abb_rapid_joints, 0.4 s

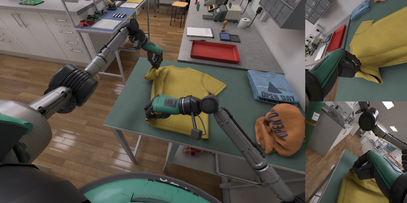R joints 22 24 -43 114 71 -60 -42, 332 93 957, 0 42 -91, 1 91 42, 0, tips 15 51 119, 21 56 125, 4 56 125, -12 51 121, -28 53 109. L joints 62 19 -32 50 67 -78 -54, 635 158 975, 0 0 -100, -43 90 -1, 0, tips 18 -47 122, 28 -55 126, 4 -53 124, -12 -49 122, -28 -51 109. Torso joints 334. Base. Head 15 50. Camera 93 20 1384, 59 17 -79, 26 -97 -1
T_ROB_R: MoveAbsJ [21.6,23.8,-42.8,113.9,71.4,-60.4,-42.4], vmax, fine, tool0;
T_ROB_R: g_MoveTo 0.0;
T_ROB_R: Set_thumb [15.0,50.8,118.9];
T_ROB_R: Set_index [20.5,55.7,124.6];
T_ROB_R: Set_middle [4.4,55.7,124.7];
T_ROB_R: Set_ring [-12.4,51.2,121.3];
T_ROB_R: Set_little [-28.0,53.3,109.0];
T_ROB_L: MoveAbsJ [61.8,18.9,-32.3,49.9,67.5,-77.6,-54.4], vmax, fine, tool0;
T_ROB_L: g_MoveTo 0.0;
T_ROB_L: Set_thumb [18.1,-46.6,121.9];
T_ROB_L: Set_index [27.7,-55.1,125.9];
T_ROB_L: Set_middle [4.4,-52.5,124.0];
T_ROB_L: Set_ring [-12.3,-49.1,121.8];
T_ROB_L: Set_little [-27.7,-51.2,109.0];
Set_torso [334.4];
Set_base [0.0,0.0,0.0];
Set_head [15.1,49.9];

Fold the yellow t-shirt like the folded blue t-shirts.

T_ROB_R: MoveAbsJ [20.8,25.4,-41.8,114.6,72.9,-60.4,-43.5], vmax, fine, tool0;
T_ROB_R: Set_thumb [18.8,65.4,111.0];
T_ROB_R: Set_index [20.1,41.7,118.5];
T_ROB_R: Set_middle [4.5,49.3,121.5];
T_ROB_R: Set_ring [-12.4,51.6,121.2];
T_ROB_R: Set_little [-27.9,53.3,109.0];
T_ROB_L: MoveAbsJ [64.4,13.9,-34.9,46.9,65.0,-77.8,-53.1], vmax, fine, tool0;
T_ROB_L: Set_thumb [18.7,-68.6,110.2];
T_ROB_L: Set_index [19.5,-37.8,117.8];
T_ROB_L: Set_middle [4.7,-47.4,121.3];
T_ROB_L: Set_ring [-12.3,-49.0,121.8];
T_ROB_L: Set_little [-27.6,-51.2,109.0];
Set_base [0.1,0.0,0.0];
